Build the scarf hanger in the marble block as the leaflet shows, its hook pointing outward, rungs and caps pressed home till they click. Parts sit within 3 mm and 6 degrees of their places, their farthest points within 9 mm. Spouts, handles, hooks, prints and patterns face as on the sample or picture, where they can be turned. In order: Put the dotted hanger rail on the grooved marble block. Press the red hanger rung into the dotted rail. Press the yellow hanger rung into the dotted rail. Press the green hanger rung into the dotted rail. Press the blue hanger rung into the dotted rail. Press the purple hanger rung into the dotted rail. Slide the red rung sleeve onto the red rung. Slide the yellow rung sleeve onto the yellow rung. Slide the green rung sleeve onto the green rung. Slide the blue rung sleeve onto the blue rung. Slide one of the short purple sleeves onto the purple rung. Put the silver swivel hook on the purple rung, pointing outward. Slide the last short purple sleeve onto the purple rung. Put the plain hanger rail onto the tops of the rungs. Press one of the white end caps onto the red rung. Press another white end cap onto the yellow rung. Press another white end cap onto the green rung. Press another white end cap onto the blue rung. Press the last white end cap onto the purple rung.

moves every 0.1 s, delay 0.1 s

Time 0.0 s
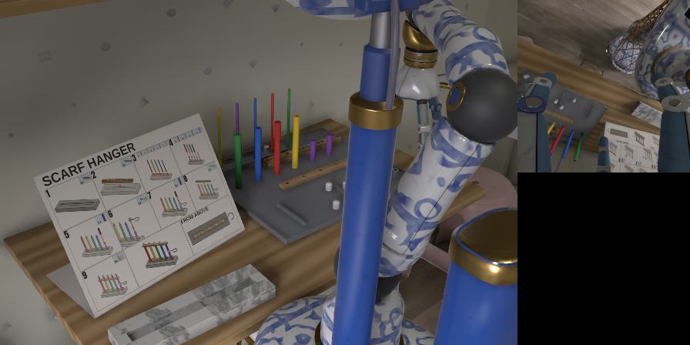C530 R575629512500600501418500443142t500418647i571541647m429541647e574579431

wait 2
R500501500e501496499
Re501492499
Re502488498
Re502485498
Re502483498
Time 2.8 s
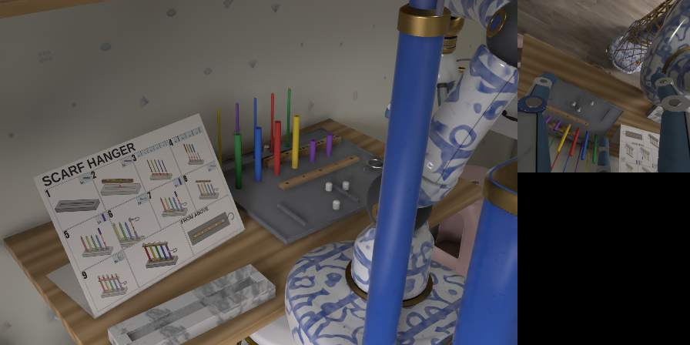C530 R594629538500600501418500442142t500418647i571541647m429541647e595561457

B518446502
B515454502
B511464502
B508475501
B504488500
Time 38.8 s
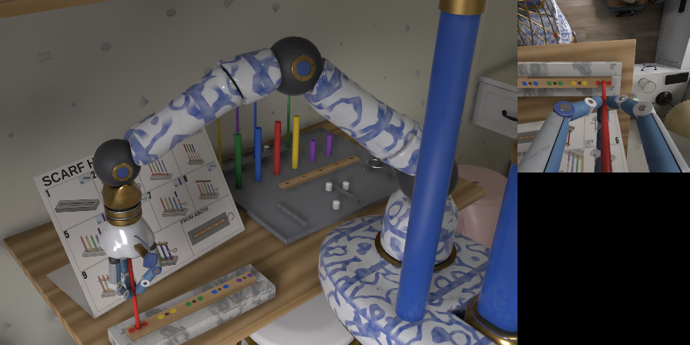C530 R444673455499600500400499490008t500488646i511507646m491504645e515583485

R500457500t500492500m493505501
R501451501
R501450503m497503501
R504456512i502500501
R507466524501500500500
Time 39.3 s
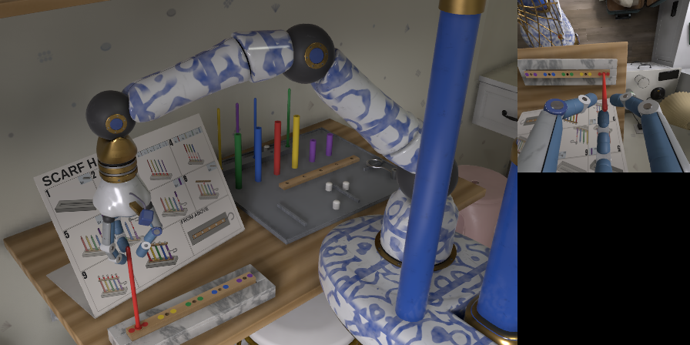C530 R444649456499600500400499490023t500480646i516510646m484509646e521577486

R512479538
R515490547501501500500m499500501
R517497552
R517500554501501501500m499500500
R517502554
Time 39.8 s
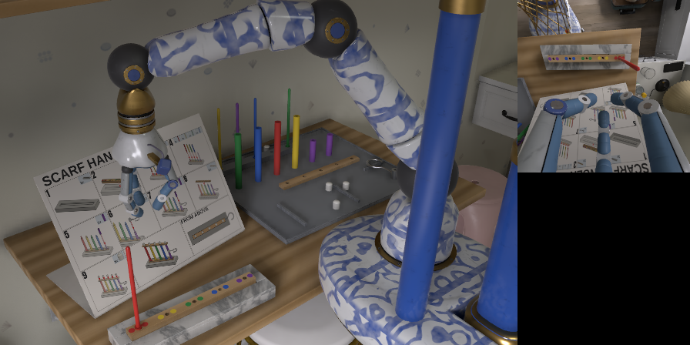C530 R451642479498600501400498491024t500480646i518510647m483510647e533568496

R517502554
R516503554501500500500
R516503554502501501500
R517502553
R517502553
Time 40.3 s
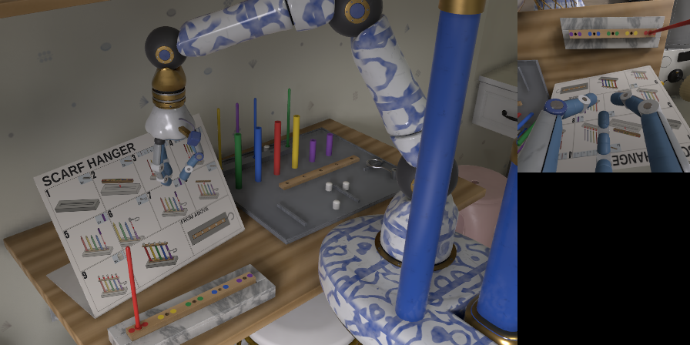C530 R460643507496600502400496492024t500480646i518510647m483510646e543563503

R516503554501501500500
R516503554
R517502553502500501500
R517502553
R516502553501501501500
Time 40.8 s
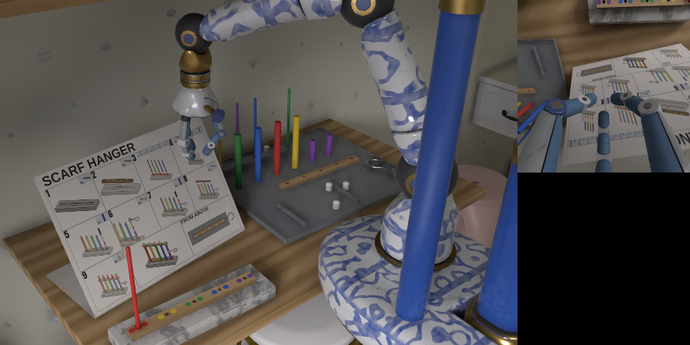C530 R469645535495600504400495493024t500480646i518510647m483510646e548562510

R515502554
R514501554501501500500
R513501555
R509501555502500500500
R506501555
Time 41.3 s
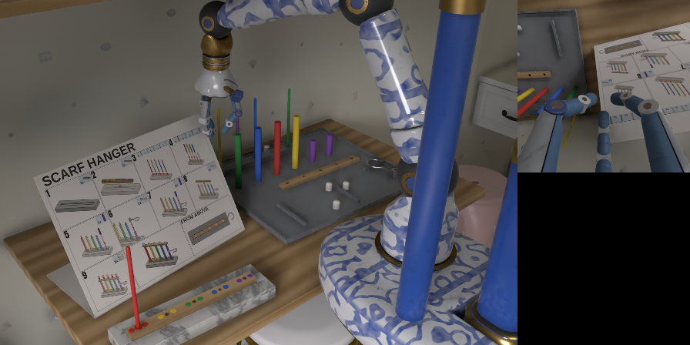C530 R477645564495600505400495494024t500480646i518510647m483510646e547566520

R501502556501499500500
R498503556
R495505556501499500500
R493506555501498500500
R493507553
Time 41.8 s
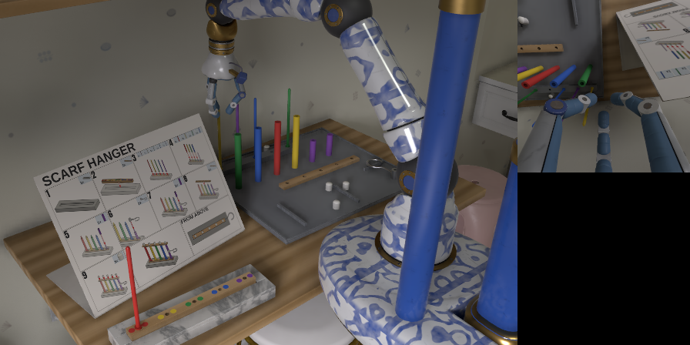C530 R477647593495600505400496492024t500480646i518510647m483510646e539580538

R493508549501499500500
R495507536501499500500
R497506522
R498503510
R499501504
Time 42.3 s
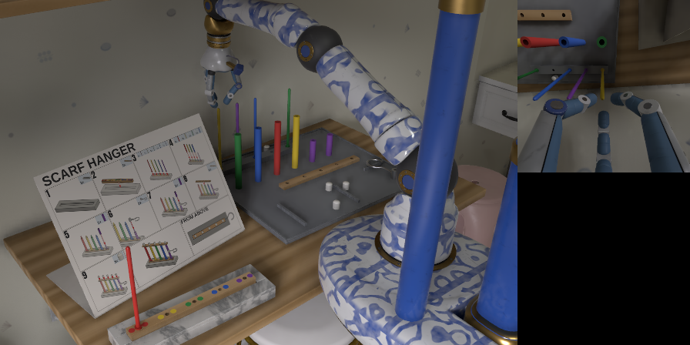C530 R475650612496600505401496490024t500480646i518510647m483510646e531600549

hold
hold
hold
hold
R500502500
R500507499t500502500i497498499m502499500
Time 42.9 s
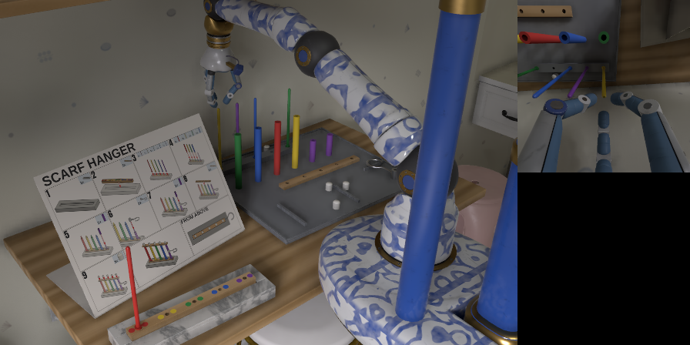C530 R475650613495600506401496490024t500480646i518510647m483510646e531600549

R499515499499500499500m502499499
R499523500t500505498i492496496m506496497
R499529500498500499500t500501500i499500500m500500501
R500531500498500499500t500502499i497498499m503498499
R500533500498500498500t500499501i502501502m498501502
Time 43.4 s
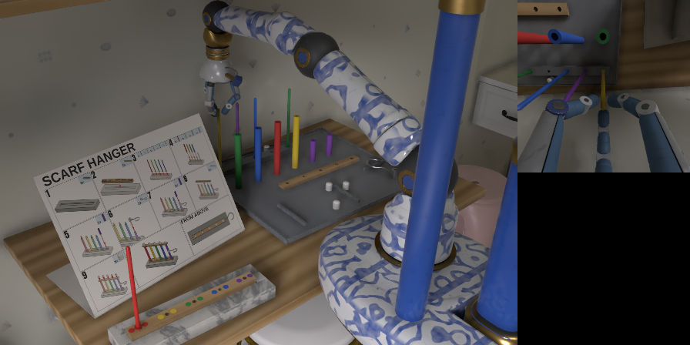C530 R475661613497600504401497490016t500483646i513508645m486508646e531603550

R500532501t500501500i499499500m501499500
R500526501499500499500t500504499i495497498m505497498
R501520500499500499500t500499500i499500500m501500500
R500513500t500499501i503501501m499501501
R499507500
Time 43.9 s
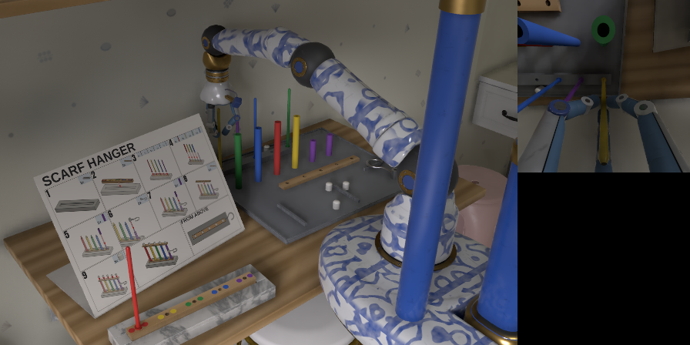C530 R475675613500600501400500490012t500484645i511506645m488507645e529608552

R500502500i503502501
hold
hold
Rt500503500i498499500m502499500
Rt500505500i496498500m504498500
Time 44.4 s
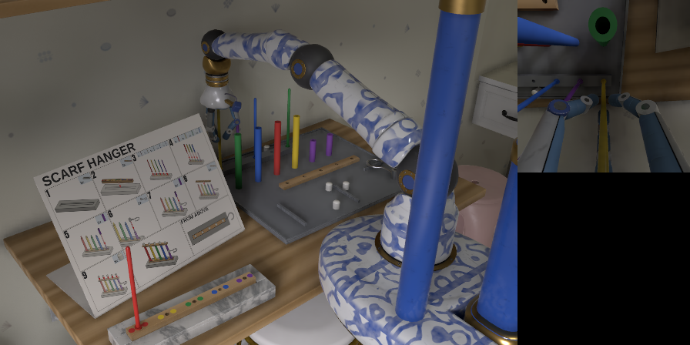C530 R474676613500600501400500490018t500483647i514508646m486508647e529608552

Rt500505500
Rt500505500i496498500m505497500
Rt500505500i496497500m505497500
Rt500505500i496497500m505497500
Rt500501500i500499500m505497500
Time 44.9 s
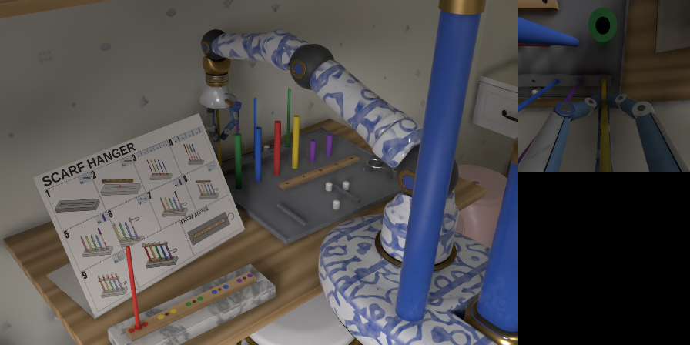C530 R474676613500600501400500490006t500490647i510506647m491505647e529608552

Rt500503498i496497497m504497497
Rt500507496i491495494m508495494
Rt500509495i489494493m509495493
Rt500507496i492496495m507496495
Rt500506497
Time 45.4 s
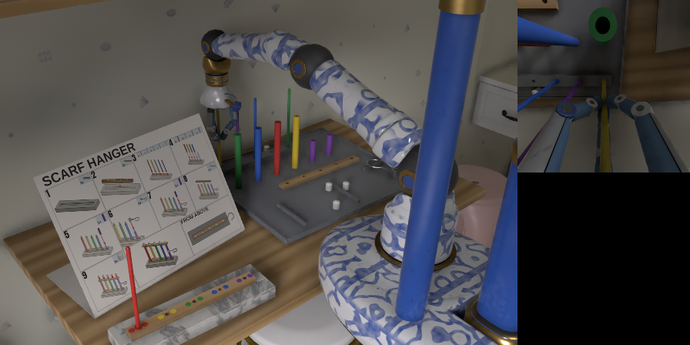C530 R474676613500600501400500490003t500491647i509506646m492504646e529608552

Ri493495496
hold
hold
R500496500
R500492499
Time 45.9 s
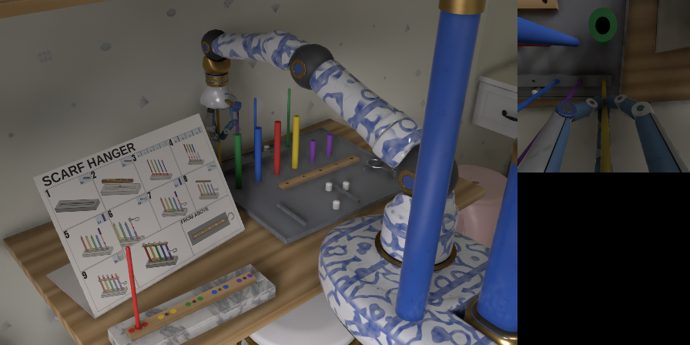C530 R474676613500600501400500490004t500491646i510506646m492504646e529608552

R501484496
R501478491499500500500
R503474479499499500500
R505473466499499499500
R509474455498499499500
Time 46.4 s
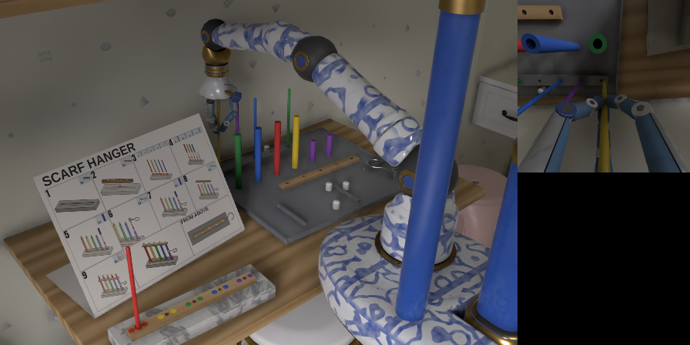C530 R475666607499600501401500489004t500491646i510506646m492504646e533595547

R512478451498499498500t500507496i491494495m508496495
R515482449498499497500t500508496i489493494m510495495
R517484448498499496500t500509496
R517485447499500495500
R516487447499500495500m510495494
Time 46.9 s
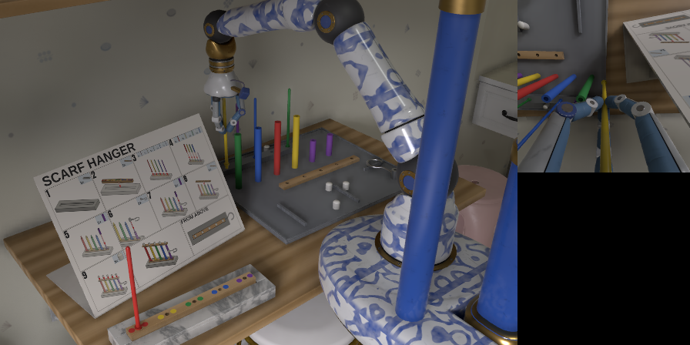C530 R482656581504600499401504488003t500491646i509506646m493504646e542573530

R511489445499500496500
R506492445499500497500
R499495445
R492498444
R487500444
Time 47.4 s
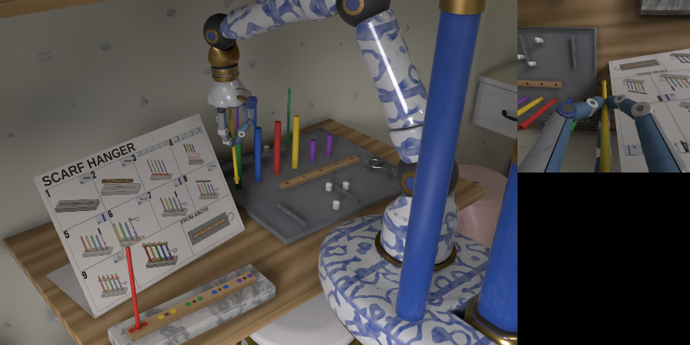C530 R485652552508600499401508488003t500491647i509506646m493504646e548564515

R485502445500501500500
R484503446500501501500
R483503446
R482503447499500502500
R482503447500500502500
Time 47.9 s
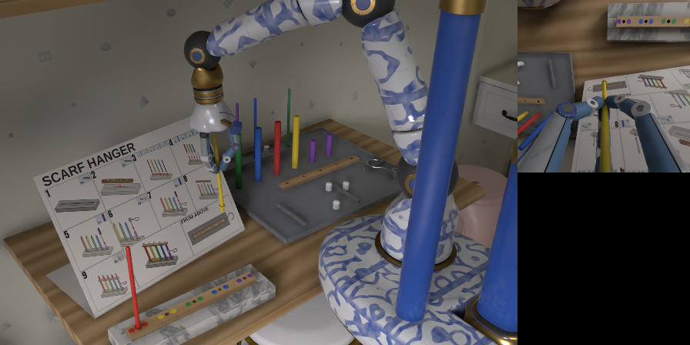C530 R476653523507600499401507489003t500491647i509506646m493505646e545562507

R483503447500500502500
R483503446500500502500
R482503446500501503500
R482503447
R483504447500500502500
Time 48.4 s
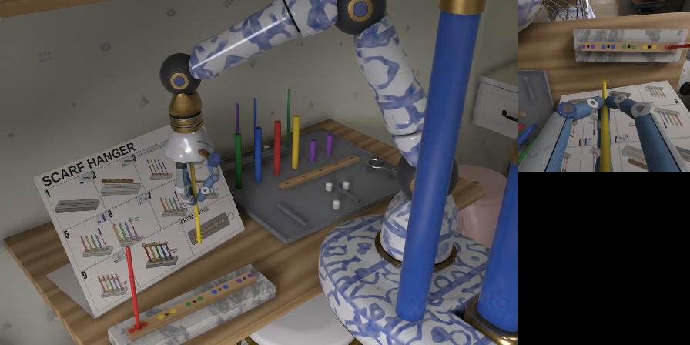C530 R466655495503600500401503490003t500491647i509506646m493505646e539564499

R483506447500500502500
R483509448500500503500
R484512452
R488517463
R492521476
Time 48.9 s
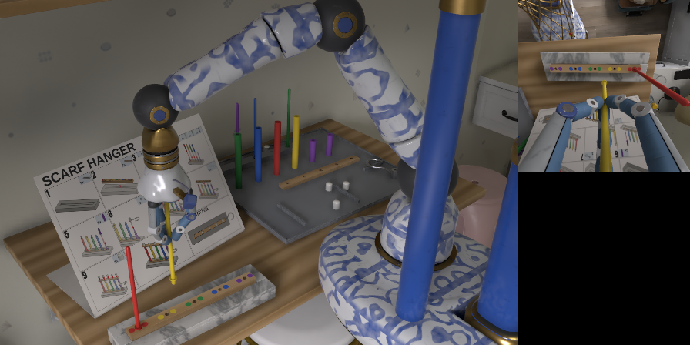C530 R457660468500600501401501490003t500491647i510506646m493505646e528570491

R497517488499500502500
R500511496
R500505500
R500502501500500500500
Rt501509495i489493493m509495495
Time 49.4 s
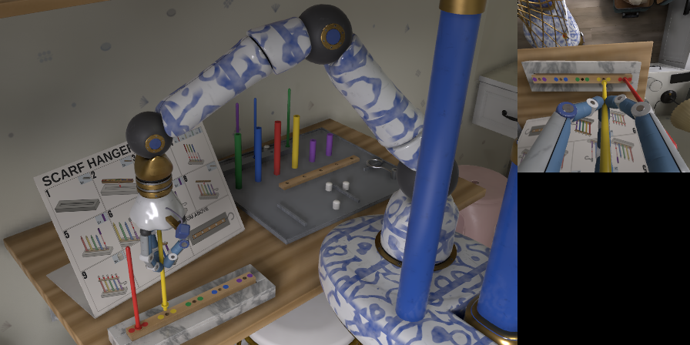C530 R456667464499600500401499490003t500491647i510506646m493505646e526572490

hold
hold
hold
R500500500
R500501501499500499500
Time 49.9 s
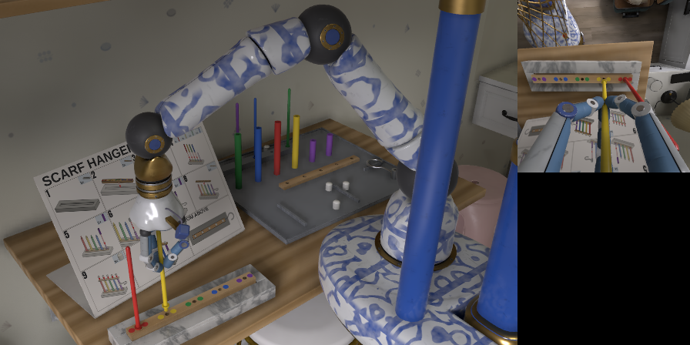C530 R456667464499600500401499490003t500491646i509506646m493505646e526572490

R500503501
R501504501499500499500
R501505501499500499500
R500505501499500499500
R500504501
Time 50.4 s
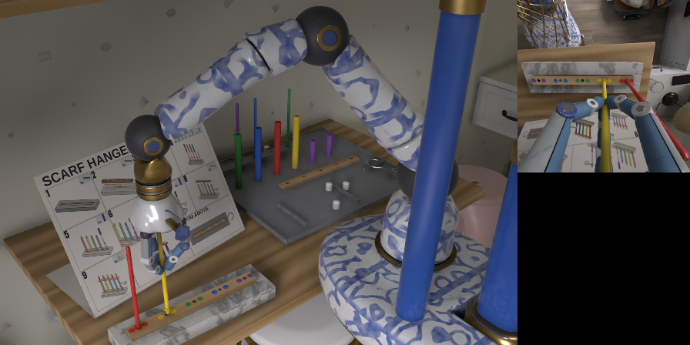C530 R456669464501600498401501490003t500491646i509506646m493505646e525573491

R500503500
hold
hold
hold
R501501500
R500502499501500501500
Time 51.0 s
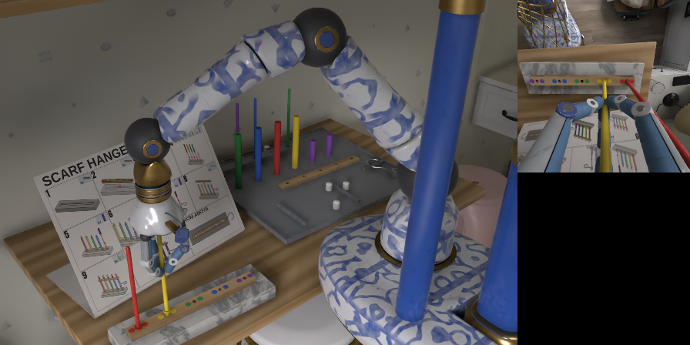C530 R456670464501600498401501490003t500491646i509506646m493505646e524574491

R500505499502500501500
R500507499502500501500
R500508500501500501500
R500509500t501508495m508495495
R500512501t501508496i489493494
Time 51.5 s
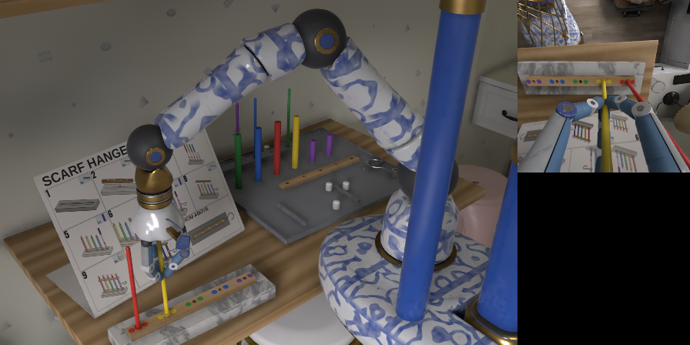C530 R456672464499600500401499490002t500492646i509506646m493505646e524574490

R500515501
R500516501t500507497m510494494
R501515500
R501514500
R500514499
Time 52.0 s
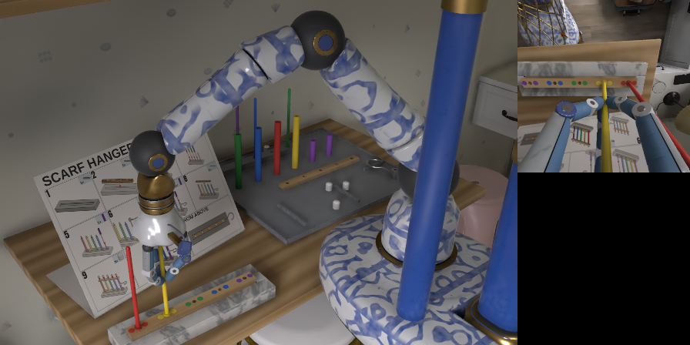C530 R456675464498600500401498490002t500492646i509507646m493503645e523575490

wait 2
R500512499t500504498i495496497m505498497
R500510499t500501500i499500500m501500500
R499506499t500499500i501500500m499500500
R500501499t500498500i501501500m499501500
R500493499t500498500i502501500m498501500
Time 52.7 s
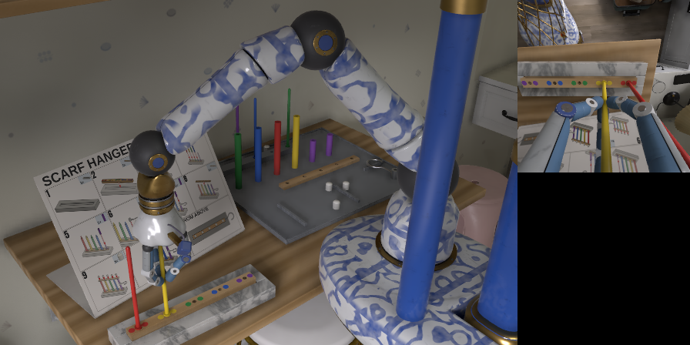C530 R456675464499600500401499490006t500490646i510508646m491503645e523575490

R500483499t500497500i502501500m498502500
R500468500t500491499i507503500m493505500
R500457501t500492500i506502501m493505501
R500452501
R501451502m497503501
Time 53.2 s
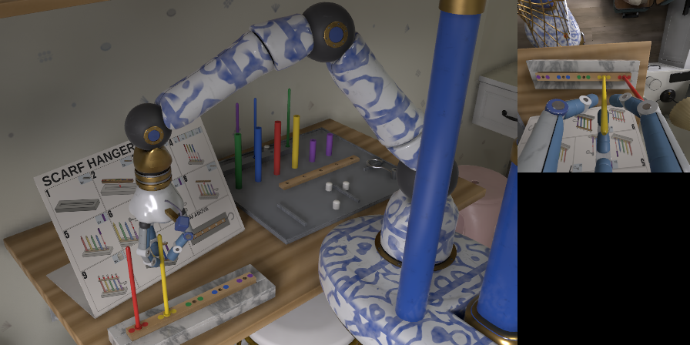C530 R456658464499600500401499490021t500481646i516510647m484508646e529570490

R504456511i501500500
R508464522
R513477535501500500500
R516488545m499500500
R518496551502500500500
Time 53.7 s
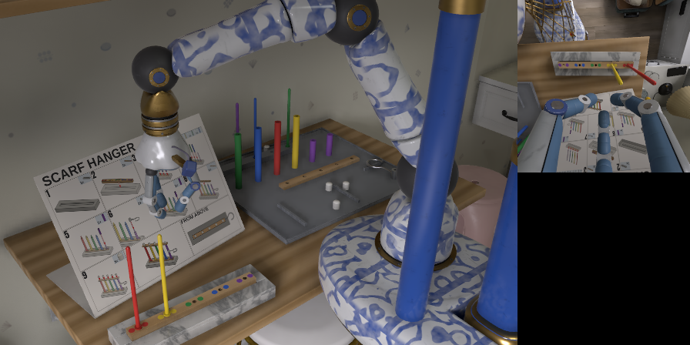C530 R461642478499600501401499490023t500480646i517510647m483510646e540564494

R519500552
R519501552502500500500
R519502552
R519502552
R519502552502500500500
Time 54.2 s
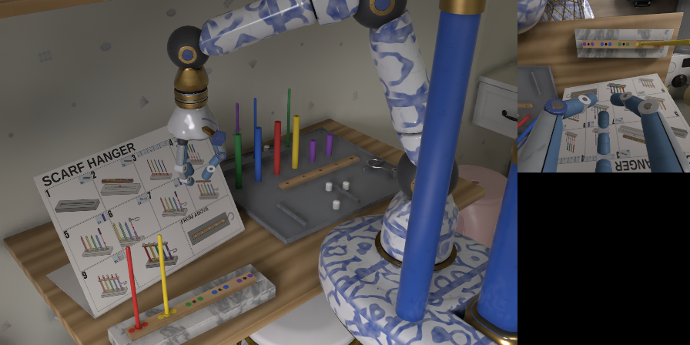C530 R471642505498600503401499490024t500480646i517510647m483510646e551559499

R519502552
R519502552502500500500
R518502553
R518502552502500500500
R519502552
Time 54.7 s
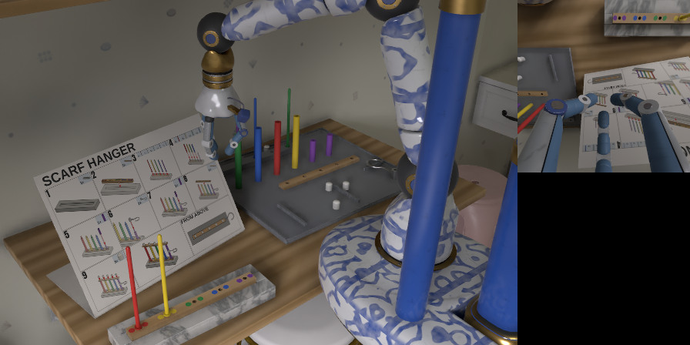C530 R481643533498600506401498489024t500480646i517510647m483510646e556558503

R519502552502501501500
R519502552
R518502552502500500500
R518502552502500500500
R519503552502500500500
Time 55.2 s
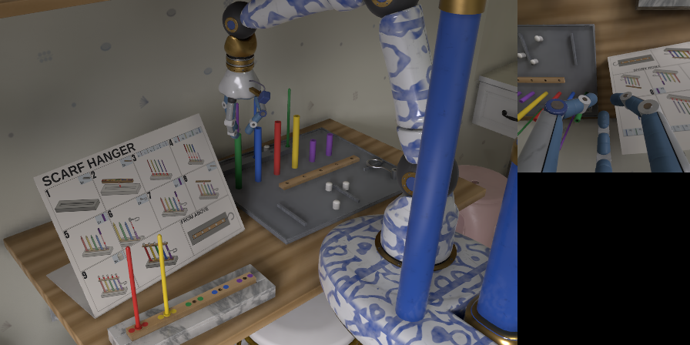C530 R492644560497600508401498490024t500480646i517510647m483510646e557559510

R519503552
R519503551502500501500
R519502552
R519502552502500500500
R518503552502500500500
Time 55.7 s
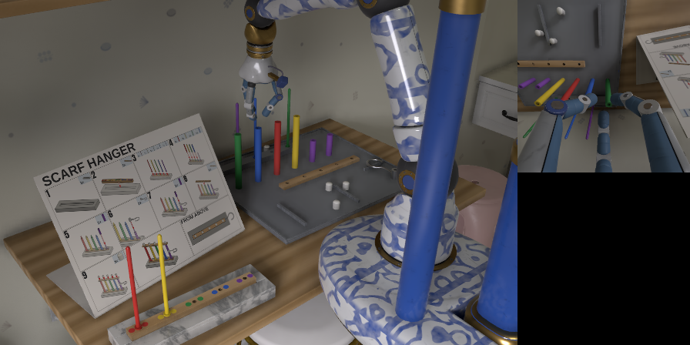C530 R502646588497599510401498490024t500480646i517510647m483510646e555563522

R518503552
R519503552502500501500
R519503552503500501500
R519503552
R519503552
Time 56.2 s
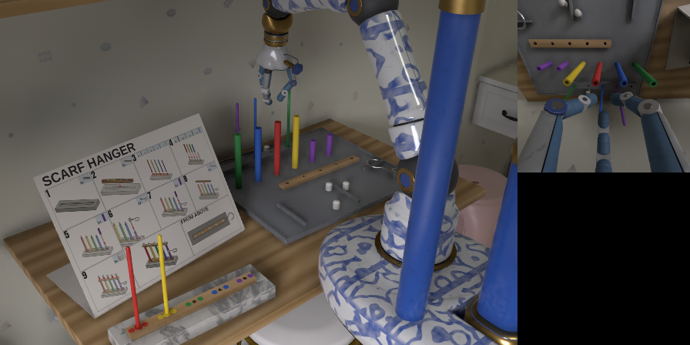C530 R512647615496599512401497489024t500480646i517510647m483510646e554573538

R518504552502501501500
R518504552
R517503550503500500500
R515504547
R511503535502500501500
